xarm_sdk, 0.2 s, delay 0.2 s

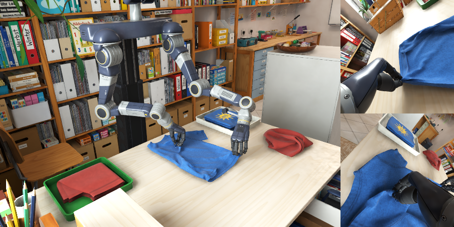R 318 5 27, -2 -5 -100, 29 95 -5, 0, tips 17 42 125, 24 54 126, 4 49 125, -13 47 122, -28 49 109. L 627 102 53, 1 -3 -100, -33 94 -3, 0, tips 15 -38 126, 22 -51 126, 5 -52 126, -13 -47 122, -28 -49 109. Base. Camera 1236 -836 717, -69 61 -38, 68 74 -5
right.set_servo_cartesian([318.5, 5.5, 26.7, -176.9, 0.0, 163.0])
right.set_gripper_position(0)
right.move_thumb(16.6, 42.0, 124.8)
right.move_index(23.6, 54.5, 126.5)
right.move_middle(4.2, 49.5, 125.0)
right.move_ring(-12.8, 47.0, 121.7)
right.move_little(-27.5, 49.0, 109.4)
left.set_servo_cartesian([627.2, 102.1, 53.2, -178.2, -0.3, -160.9])
left.set_gripper_position(0)
left.move_thumb(14.8, -37.5, 125.5)
left.move_index(21.6, -51.1, 125.9)
left.move_middle(5.3, -52.3, 126.2)
left.move_ring(-12.8, -46.7, 121.8)
left.move_little(-27.6, -48.7, 109.0)
base.move(0.0, 0.0, 0.0)

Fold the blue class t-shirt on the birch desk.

right.set_servo_cartesian([317.7, 6.4, 23.2, -177.6, 0.0, 163.0])
right.move_thumb(19.1, 75.9, 107.0)
right.move_index(19.1, 34.0, 117.3)
right.move_middle(4.8, 41.4, 120.7)
right.move_ring(-12.7, 47.3, 121.7)
right.move_little(-27.2, 49.2, 109.4)
left.set_servo_cartesian([627.3, 74.8, 74.3, -179.8, -0.2, -163.3])
left.set_gripper_position(1)
left.move_thumb(19.5, -74.2, 107.7)
left.move_index(18.5, -29.1, 115.9)
left.move_middle(5.1, -42.1, 121.0)
left.move_ring(-12.8, -46.6, 121.8)
left.move_little(-27.5, -49.4, 109.0)
base.move(-0.1, 0.0, 0.0)
